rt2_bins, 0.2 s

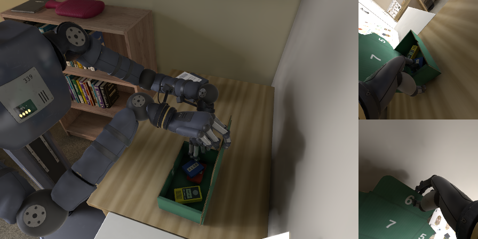R 649 121 1059, 68 6 -73, 73 6 68, 15, tips 15 32 125, 24 62 126, 6 63 125, -10 40 66, -21 39 59. L 551 236 825, 12 -5 -99, -10 99 -6, 41, tips 15 -18 124, 24 -74 125, 6 -73 125, -10 -40 63, -22 -39 60. Base. Camera 718 -240 1505, -32 63 -71, 89 45 -1

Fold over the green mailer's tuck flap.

0 127 128 128 127 126 128 243 128 131 128 128 124 128 128 125 128 128 128 128 128 128 128 128 128 128 128 128 128 166 128 126 128 128 129 128 128 131 128 128 128 128 128 128 128 128 128 128
